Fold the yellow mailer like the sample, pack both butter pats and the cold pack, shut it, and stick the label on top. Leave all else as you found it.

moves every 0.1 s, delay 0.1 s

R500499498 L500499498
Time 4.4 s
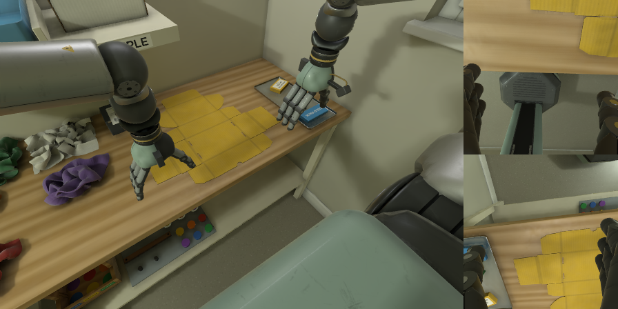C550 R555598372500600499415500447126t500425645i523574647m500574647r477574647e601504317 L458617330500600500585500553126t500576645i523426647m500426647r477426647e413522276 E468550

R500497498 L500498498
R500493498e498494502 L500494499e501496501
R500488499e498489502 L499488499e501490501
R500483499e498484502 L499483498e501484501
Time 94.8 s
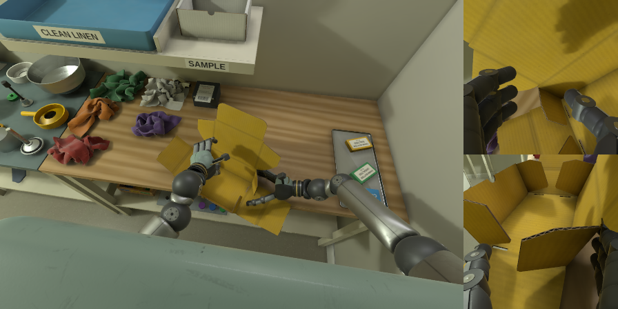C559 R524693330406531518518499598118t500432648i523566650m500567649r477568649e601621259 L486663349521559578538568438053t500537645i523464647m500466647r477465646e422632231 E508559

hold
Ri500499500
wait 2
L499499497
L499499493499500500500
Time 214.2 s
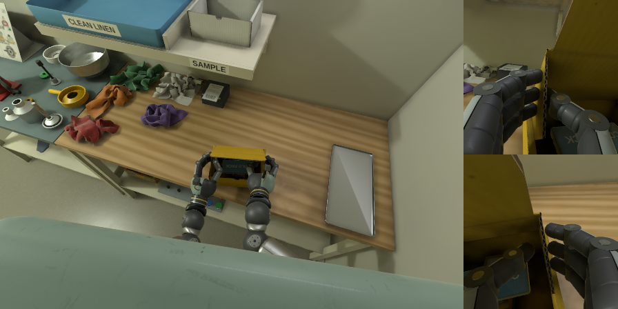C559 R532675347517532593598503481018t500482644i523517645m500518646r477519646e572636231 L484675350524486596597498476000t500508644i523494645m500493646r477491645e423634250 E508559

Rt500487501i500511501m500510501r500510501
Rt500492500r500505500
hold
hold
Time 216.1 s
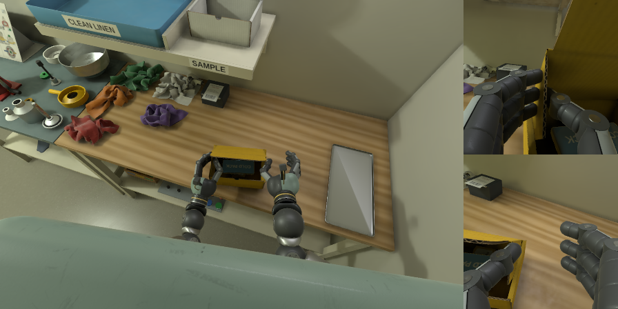C559 R542652337506532595596473503044t500468645i523530646m500530647r477531646e597629226 L484675351524486596597498475000t500508644i523494645m500493646r477491646e422634250 E508559

R485471506499485480500e510496517 Li500520487m500510496r500508497
R480480506499484479500e506497519
R477485506499483478500e503497520
R476487506498484478500e500498521
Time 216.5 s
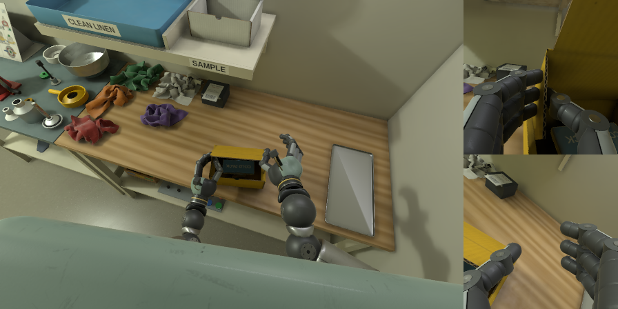C559 R536638340494534594580446525044t500468645i523530646m500530647r477531646e603626233 L484675351524486596597498475000t500508644i523495645m500493646r477491646e422634250 E508559

R476486506498484478500e499498524
R476488505498483478500
R476489505498483478500
R476493504498484478500
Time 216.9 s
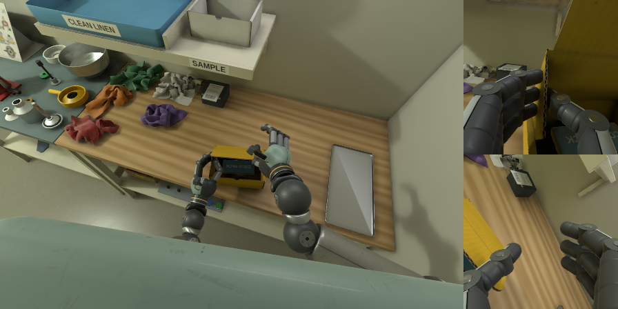C559 R526634343484540590549424543044t500468645i523530646m500530647r477531646e602626242 L484675351524487596597498475000t500508644i523495645m500493646r477491646e422634250 E508559

R477498502498484479500
R478504500498484479500
R479508499498484479500 Li500521487r500507498
R481508499499486482500e498494519
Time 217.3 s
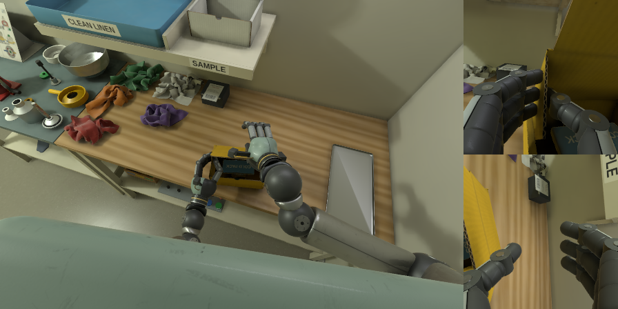C559 R515633344477549584511416552044t500468645i523530646m500530647r477531646e600624253 L484675350524487596597498475000t500508644i523495645m500493646r477491645e422634250 E508559

R486506499499489486500
R492503498499494492500
R497500498
hold
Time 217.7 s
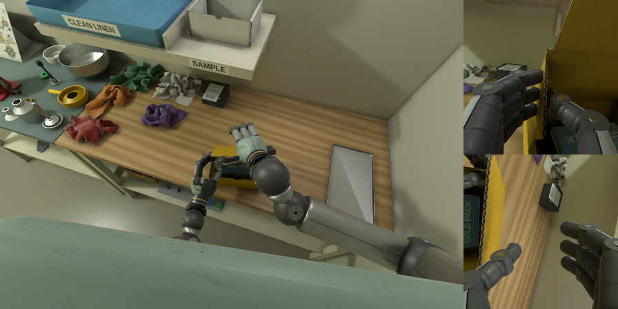C559 R509636344475556579483417553044t500468645i523530646m500530647r477531646e599622259 L484675350524487596597498475000t500508644i523495645m500493646r477491646e422634249 E508559

R500499498500500500500
hold
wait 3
R499499498 L500498499
R498499498 L499498499
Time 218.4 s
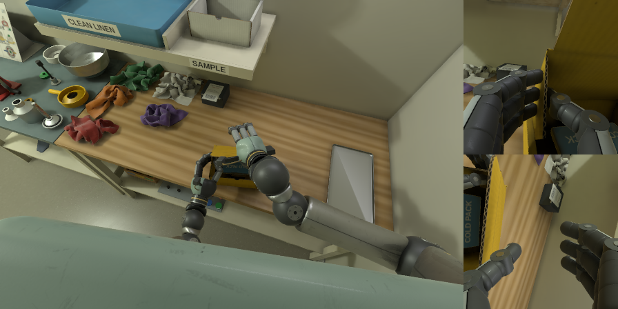C559 R509636344475556579483417553044t500468645i523530646m500530647r477531646e599622259 L484675350524487596597498475000t500508644i523495645m500493646r477491646e422634250 E508559

hold
R499499498
hold
hold
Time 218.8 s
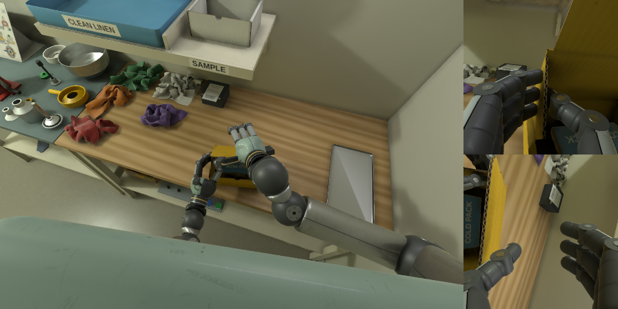C559 R509636344475556579483417553044t500468645i523530646m500530647r477531646e599622260 L484675350524487596597498475000t500508644i523495645m500493646r477491646e422633250 E508559

R500504498497500499500 L500499498
R501510498494501498500 L500500498502500500500
R502512495493501498500 L500500498503500500500
R501513491493501498500
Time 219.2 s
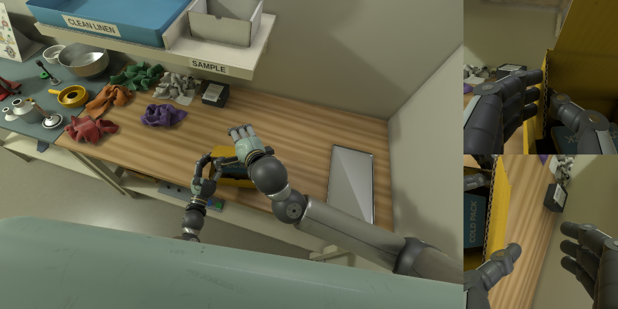C559 R509639344477560577482420557044t500468645i523530646m500530647r477531646e597623259 L484675350524486596597498475000t500508644i523495645m500493646r477491646e423634249 E508559

R499514489494500498500
R498514489495500498500
R499516491495500499500t500499500
R499517494495500499500 L499499500
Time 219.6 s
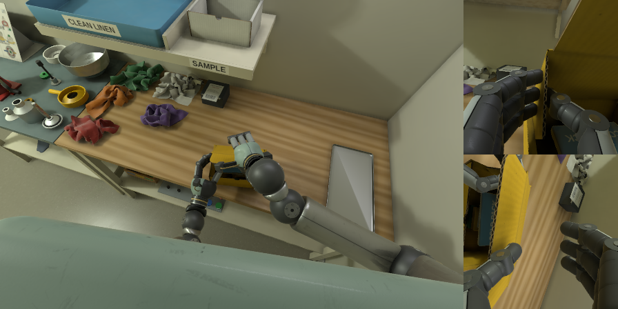C559 R509645340479568571480426565043t500469645i523530646m500530647r477531646e595626256 L484676350524485596597498475000t500508644i523495645m500493646r477491646e424634249 E508559

R499518496494500498500t500498500
R500518498494500498500
R500520501494500498500t500496501
R500520503494500498500t500494501
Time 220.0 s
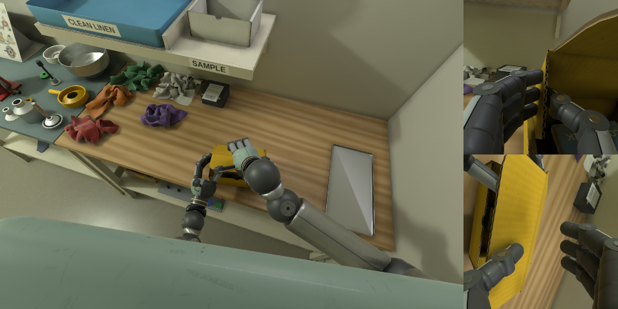C559 R508652339480574564479433571041t500471644i523530646m500530647r477531646e588630249 L484676350524485596597498475000t500508644i523495644m500493646r477491646e424634249 E508559

R500518504495500498500
R500516504495500498500t500492502
R500512503496500499500t500492502
R500508502t500492502
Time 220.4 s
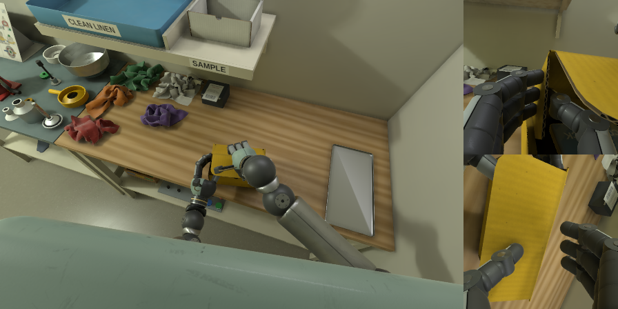C559 R508659340483580558477440576042t500471644i523530646m500530647r477531646e580633245 L484676350524485596597499475000t500508644i523496644m500493646r477491646e424634250 E508559

Rt500492502
hold
R500501500500500500500
hold
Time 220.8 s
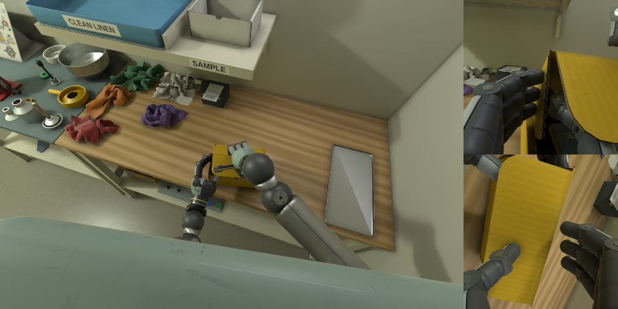C559 R508661341483581556477441578046t500467645i523530646m500530647r477531646e577634244 L484676350524484596597499475000t500508644i523496644m500493646r477491646e424634250 E508559

hold
hold
Rt500497500 Lt500489494i500511494m500504498r500504498
Lt500499500i500501500m500501500r500501500
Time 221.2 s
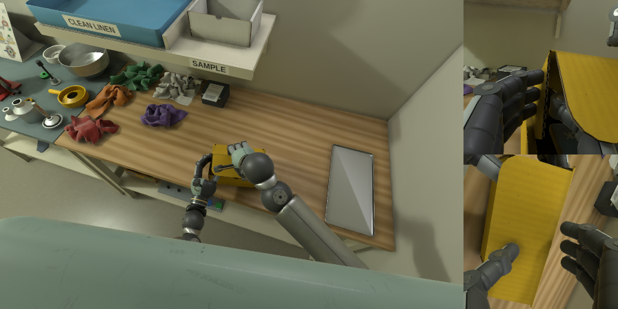C559 R508661341483581556476442578047t500466646i523530646m500530647r477531646e577634244 L484676350524485596597499475000t500508644i523496644m500493646r477491646e424634249 E508559

Rt500498500 Lt500501500i500499500m500499500r500499500
Rt500499500
Lt500500499i500499500m500499500r500499500
Lm500499500r500499500
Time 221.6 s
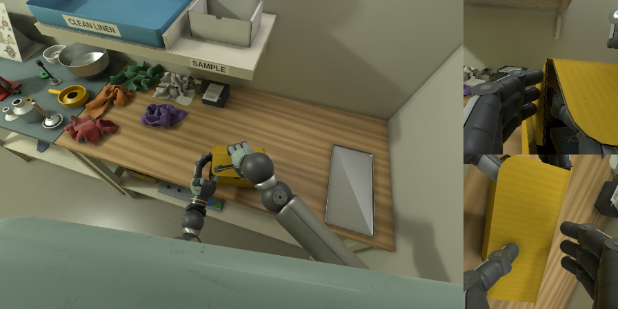C559 R508661341483581556476442578047t500466645i523530646m500530647r477531646e577634244 L484675350524484596597499475001t500511645i523494645m500491646r477489647e424634250 E508559

Rt500500499 Lt500505500i500495500m500495500r500495500
Lt500510500i500488501m500491500r500492500
Rt500501500 Lt500511500i500486501m500491500r500492500
Lt500507500i500491501m500493500
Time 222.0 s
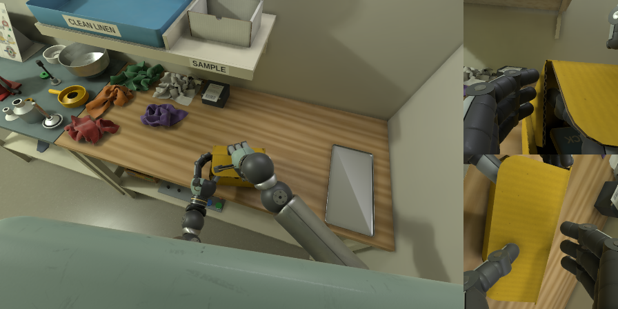C559 R508661341483581556477442578047t500466645i523530646m500530647r477531646e577634244 L484675350524484596597499475013t500516645i523486645m500486646r477484647e424634250 E508559

Li500496501m500496501
Rt500502500
hold
L500499498
L499500493
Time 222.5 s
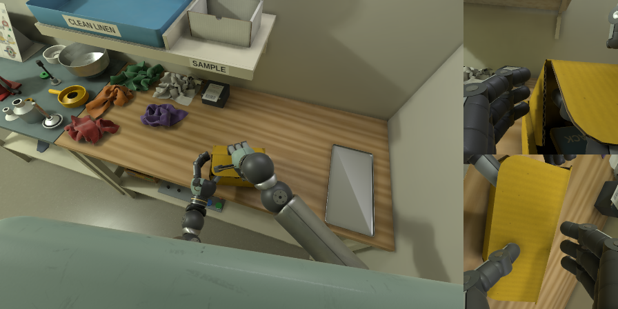C559 R508661341483581556477442578046t500467645i523530646m500530647r477531646e577634244 L484675350524484596597499475023t500521645i523480646m500480647r477480647e424634250 E508559

Rt500502500 L497502486
L494503480
Rt500502501 L490503475499501501500e487496489
L482502482495502504500e469490495
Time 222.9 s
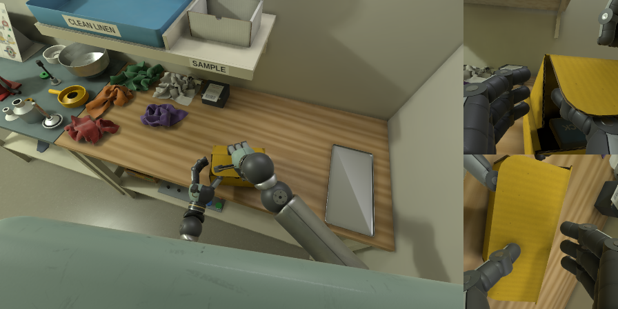C559 R508661341483581556477442578045t500468645i523530646m500530647r477531646e577634244 L482677344525484596597499475023t500521645i523480646m500480647r477480647e423634246 E508559

L472499498490503507500e449481503
Rt500501500 L468496516484504511500e439472515
L474494532480506513500e441465528
L483492544479507515500
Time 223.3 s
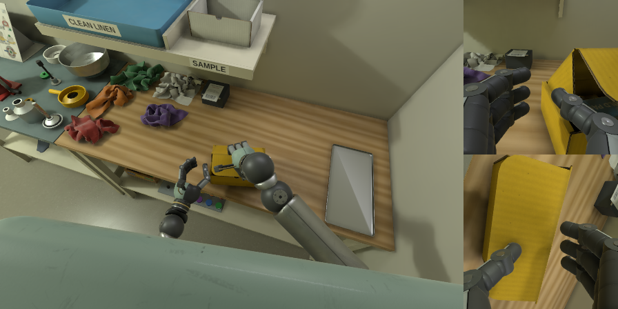C559 R508661342483581556477442578044t500468645i523530646m500530647r477531646e577634244 L470677346530506595595506470023t500521645i523480646m500480647r477480647e403626248 E508559

L492492549478508515500
L502494550477508516500
L511496547477507516500
L519498546477507516500e509487553
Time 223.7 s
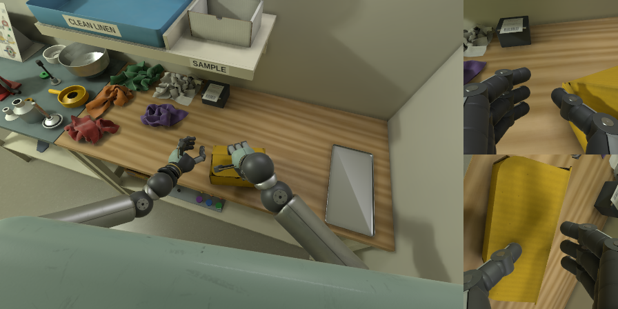C559 R509661341483581556476442578044t500469645i523530646m500530647r477531646e577634244 L469675367534544583588515456023t500521645i523480646m500480647r477480647e388612265 E508559

Rt500499500 L526502541478507515500e525495556
L532505538479506515500e542501557
L538512528479506515500
L542517518480506514500
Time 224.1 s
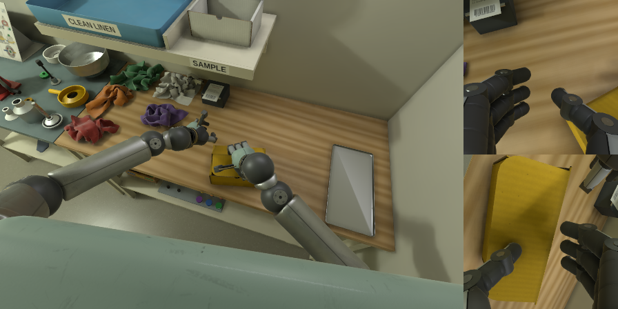C559 R508661341483581556477442578044t500468645i523530646m500530647r477531646e577634244 L480677385528573562580518443023t500521645i523480646m500480647r477480647e398609288 E508559

L546523507482506512500
Rt500499500 L544524499485505510500
L535521492488504508500
L523514489492503506500e535495514
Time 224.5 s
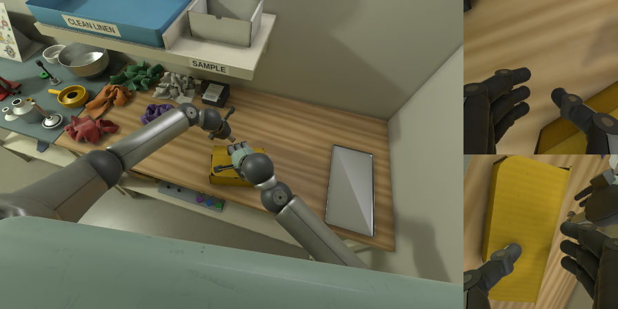C559 R508661341483581556477442578044t500469645i523530646m500530647r477531646e577634243 L497688387518590540573515433023t500521645i523480646m500480647r477480647e425611304 E508559

L510507488
Rt500498500 L502501491499500501500
L499500494499500500500
R500500499
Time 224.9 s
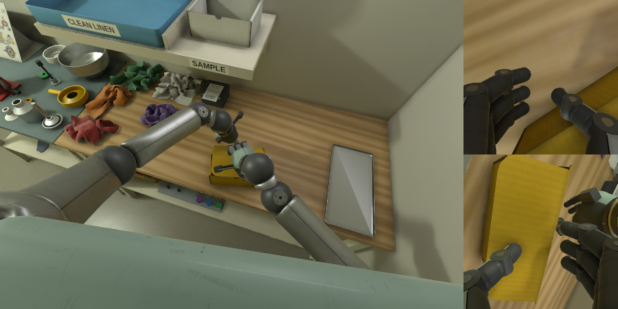C559 R508661341483581556477442578044t500468645i523530646m500530647r477531646e577634244 L501691384515593535571515431023t500521645i523480646m500480647r477480647e433610307 E508559

hold
hold
R500504502t500498500
R500508504499499500500
R501511506498498499500
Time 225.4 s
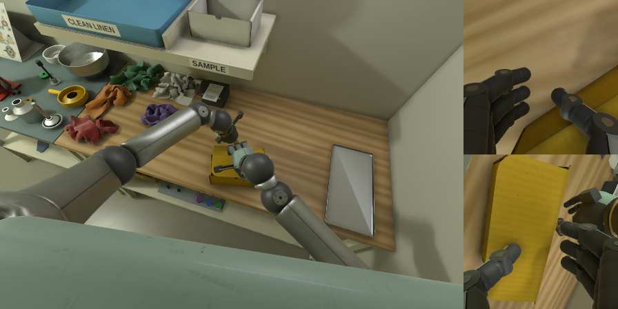C559 R508662341483581556477442578045t500468645i523530646m500530647r477531646e577634243 L501691383515593534571514431023t500521645i523480646m500480647r477480647e434610307 E508559

R501513507498498499500
R500515508498498499500
R500515507t500500501 L500500499
R500515506500499500500t500501501
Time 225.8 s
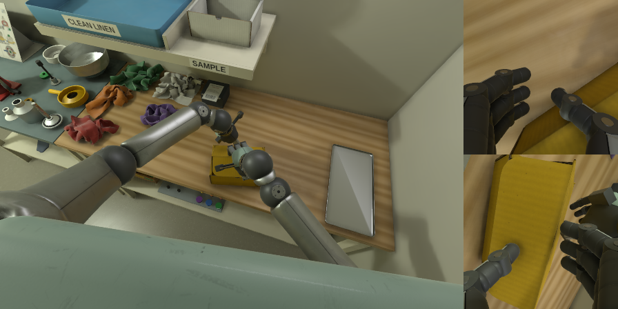C559 R508667344483584552474445579046t500466644i523530646m500530647r477531646e571635242 L501690384515593534571514431023t500521645i523480646m500480647r477480647e434610307 E508559

R501515504
R501515503 Lt500501500
R500515502t500502500e502500501
R500514501498500499500e497500504
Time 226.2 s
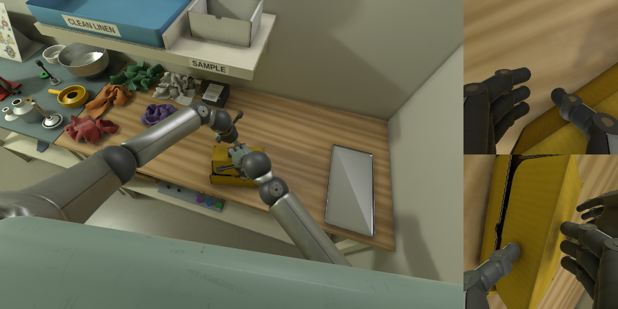C559 R509673346483584552473446579046t500466645i523530646m500530647r477531646e569635242 L501690384515593534571514431023t500521645i523480646m500480647r477480647e434610308 E508559

R500513499493501498500e488500507 Lt500501501
R499511496487504497500t500503500i500499500
R499509492483508495500
R500507490485511495500t500503500i500499500m500499500 Lt500501500
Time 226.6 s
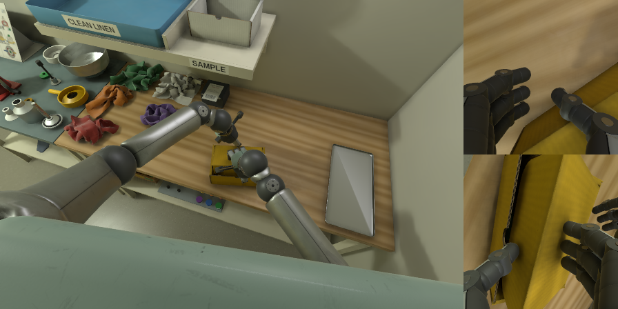C559 R508679345486589543474455585047t500466645i523533646m500530647r477531646e564635244 L501690384515593534571514431024t500522645i523480646m500480647r477480647e434610308 E508559

R502508488487513496500t500505499i500497500m500497499r500498500
R503509487490515498500t500500499m500499500r500500501
R503509487493515499500t500499500i500496500
R503510489496514499500m500499500
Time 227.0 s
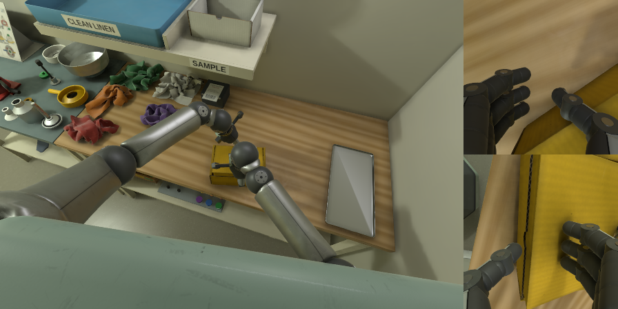C559 R509683340497596526490474596044t500469645i523532647m500531647r477530647e560634249 L501691383515593534571514431024t500522645i523480646m500480647r477480647e434610307 E508559

R503511493498512500500r500499499
R503508496499507500500i500498500m500498499
R501505498499503500500m500499500
Rm500499500
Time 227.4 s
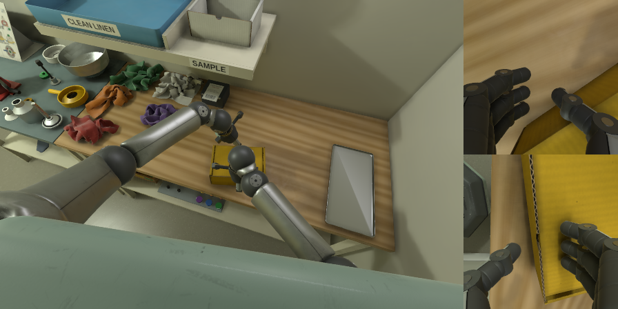C559 R510687337501597523506477597046t500468645i523530647m500531647r477530646e561634250 L501690383515593534571514431024t500522645i523480646m500480647r477480647e434610307 E508559

hold
hold
R501498497t500504500i500496500m500497500r500497500 L501491503t500502500i500499500m500499500r500499500
R502494496t500505500i500495500m500495500r500496500 L500482507501501500500
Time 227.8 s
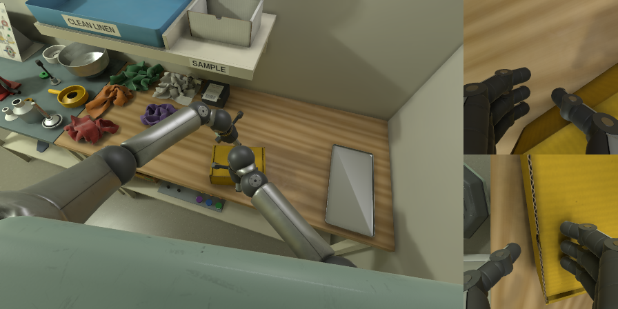C559 R510687337501597523507477597045t500468645i523530647m500531647r477530646e561634251 L501690384515593534571514431024t500522645i523480646m500480647r477480647e434610307 E508559

R503489496500499500500t500505500i500495500m500495500 L497476509503503501500t500501500
R505485495501498499500t500505500i500495500m500495500r500496501 L492475509507506503500
R513487493502495499500t500505500i500495500m500495500r500496501 L483480509513511506500
R522490492504492498500t500505500m500496500r500496500 L475485508518516509500
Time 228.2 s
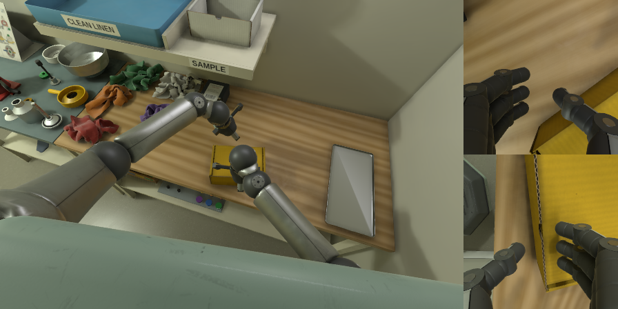C559 R512682335502597523505477597034t500473645i523524647m500525647r477526647e563634249 L499680388515590541565522428026t500523645i523479646m500479647r477479647e431608308 E508559

R529493491504490498500t500503500i500499500m500499500r500498500 L473490505521519510500
R534494490505488498500t500508498i500496499m500496499r500496499 L472492506523521510500e453481494
R535495489505487497500t500501500i500499500m500499500r500499500 L477497509523521510500e464481497
R536495490505487497500r500498500 L483501514523521510500
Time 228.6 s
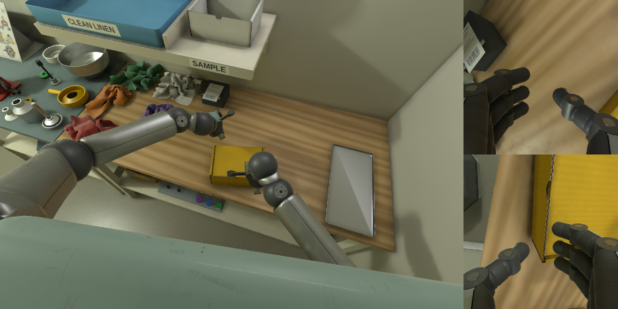C559 R525680332500595530488470595024t500479644i523520646m500521646r477522646e572635240 L487677392517576562537554424026t500523645i523479646m500479647r477479647e412603306 E508559

R537496490505488497500 L490506519524521510500
R537496490505488498500 L494509523524521510500
R536495490505487498500 L497510524524521510500
R534495490505488497500 L498510523523520510500
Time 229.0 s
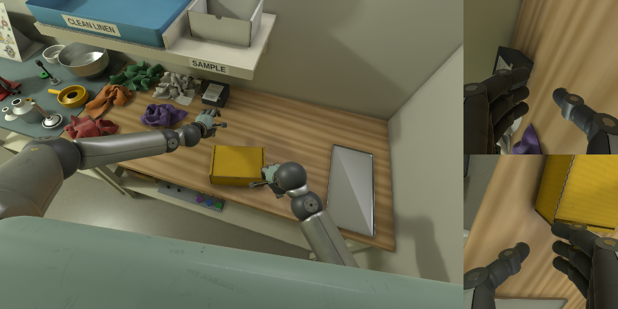C559 R541677328497593537469464588025t500478645i523521646m500521646r477521647e575636225 L483680401530555578504581441026t500523645i523479646m500479647r477479647e406599306 E508559

R529496491504490497500 L498509520520517508500
R523497493503492498500 L499507516516514506500
R514498495502496499500 L500504509510508504500
R505499498 L500500502
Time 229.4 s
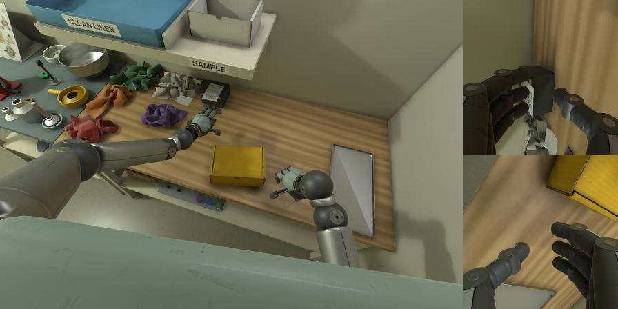C559 R552676325495591541456461581025t500478645i523521646m500521646r477521647e565635213 L482683410544538582483592466026t500523645i523479646m500479647r477479647e415604307 E508559

hold
hold
hold
hold
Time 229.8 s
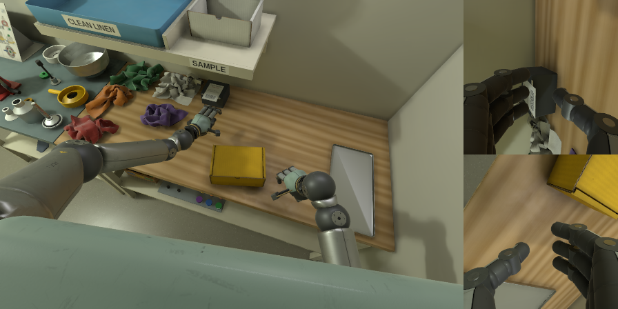C559 R553676325495591542456461580025t500478645i523521646m500521646r477521647e564635212 L482683410544537582482593467026t500523645i523479646m500479647r477479647e416604307 E508559

hold
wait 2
B503502500
B513510500
B526519500
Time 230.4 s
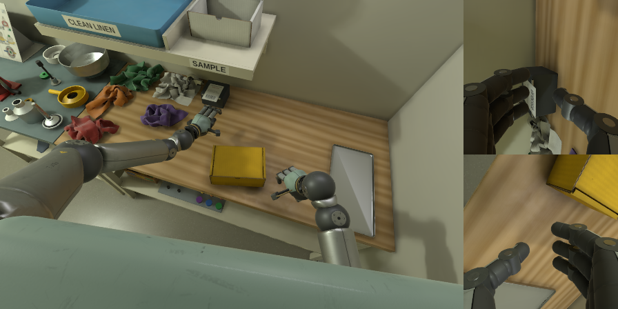C559 R552676326495591542456460580025t500478645i523521646m500521646r477521647e564635213 L482683410544537582482593467026t500523645i523479646m500479647r477479647e416604308 E508559

R498501504 B536526500
B539528500
B534525500
B523517500
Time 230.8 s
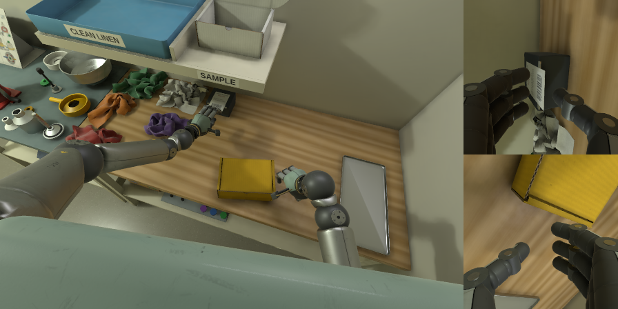C559 R553676325495591541456461581026t500478645i523521646m500521646r477521647e566635209 L482684410544537582483593467026t500523645i523479646m500479647r477479647e418604304 E508559

B509507500
hold
hold
hold
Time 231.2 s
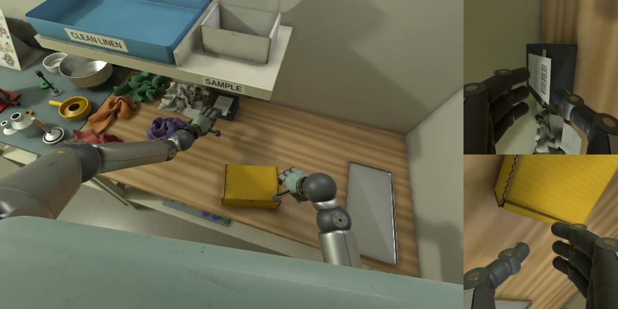C559 R553676324495591542456460581026t500478645i523521646m500521646r477521647e564635211 L483683409544537582482593467026t500523645i523479646m500479647r477479647e416604307 E508559

hold
L498504505
hold
hold
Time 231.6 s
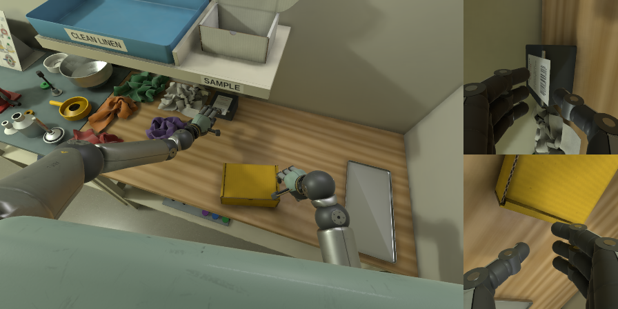C559 R553676325495591541456461581026t500478645i523521646m500521646r477521647e564635212 L482684410544537582482593467026t500523645i523479646m500479647r477479647e417604306 E508559

hold
hold
L501505504
L502512511
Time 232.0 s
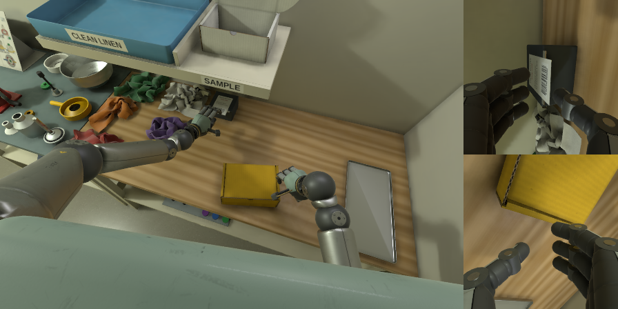C559 R553676326495591542456460581026t500478645i523521646m500521646r477521647e564635213 L482683411544537582482593467026t500523645i523479646m500479647r477479647e416604308 E508559

L503515514
L504514515
L504509514
L505503513
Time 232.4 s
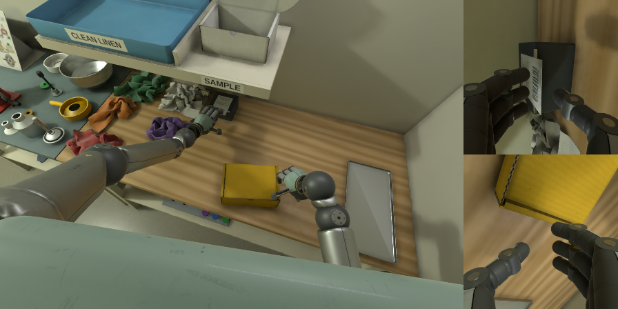C559 R553676325495591542456461581026t500478645i523521646m500521646r477521647e564635212 L484690417544537582483593467026t500523645i523479646m500479647r477479647e429609307 E508559

L504500511
L503499508
hold
hold
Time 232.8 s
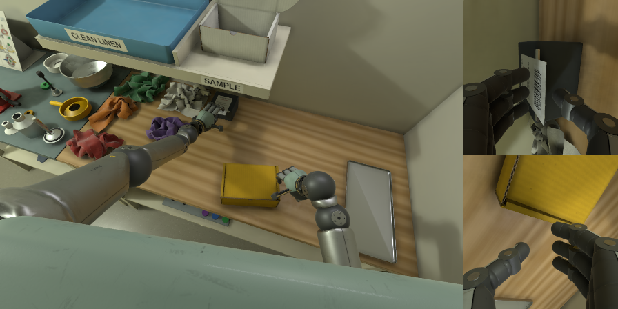C559 R553676325495591542456461581026t500478645i523521646m500521646r477521647e564635212 L485691422544537582482593467026t500523645i523479646m500479647r477479647e443611308 E508559

L499498499
hold
hold
hold
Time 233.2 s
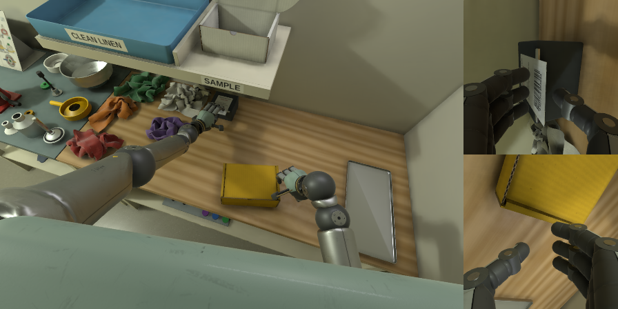C559 R553676325495591542456461581026t500478645i523521646m500521646r477521647e564635212 L485691422544537582482593467026t500523645i523479646m500479647r477479647e445611308 E508559

hold
L500497498
hold
hold
hold
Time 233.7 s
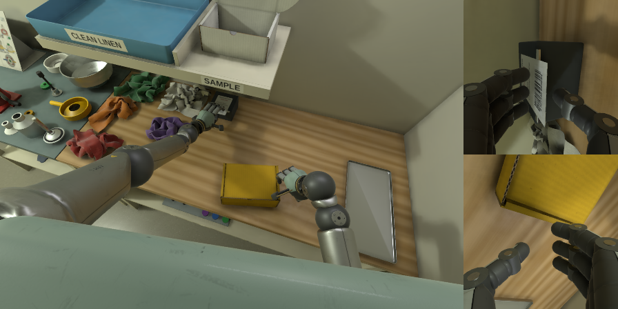C559 R553676325495591542456461581026t500478645i523521646m500521646r477521647e564635212 L485690422544537582482593467026t500523645i523479646m500479647r477479647e444611308 E508559

Lt500496500i500503500m500504500r500504500
Lt500495500i500505500m500506500r500505500
Lt500495500m500506500r500505500
Lt500495500i500505500m500506500r500505500
Lt500495500i500505500m500506500r500505500
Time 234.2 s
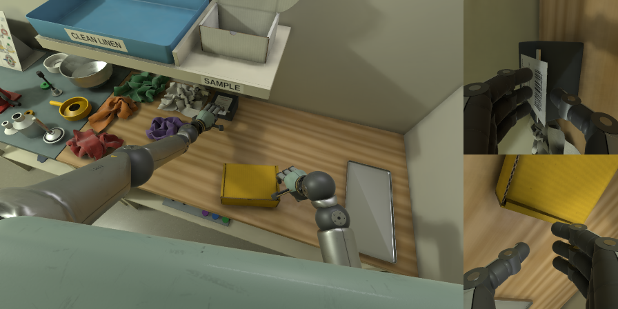C559 R553676325495591542456461581026t500478645i523521646m500521646r477521647e564635212 L485690422544537582482593467017t500519645i523483647m500484647r477483647e444611308 E508559

Lt500495500i500505500m500506500r500505500
Lt500495500i500505500m500506500r500505500
Lt500495500i500505500m500506500r500505500
Lt500495500i500505500m500505499r500505500
